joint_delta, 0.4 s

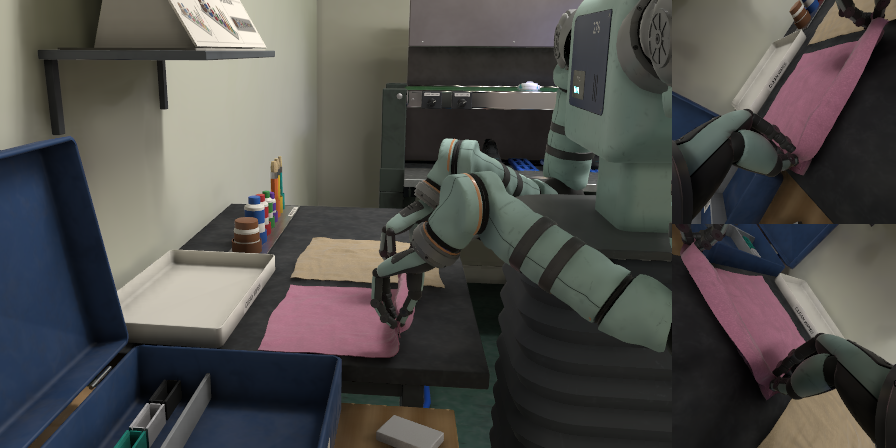R joints -1 14 -35 126 26 -97 51, 324 -83 57, 0 0 -100, 95 30 0, 0, tips 12 34 105, 18 45 105, 3 45 105. L joints -6 18 -26 129 33 -93 41, 326 136 57, 0 0 -100, -95 32 0, 0, tips 13 -35 104, 18 -45 105, 2 -41 105. Torso joints 363. Base. Camera 311 948 413, 12 -96 -26, -99 -12 0

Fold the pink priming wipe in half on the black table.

R502500503500503498499500t502520492i499489495m501494497 L503500502498502498500500t502482492i499511495m501505497 B500500500
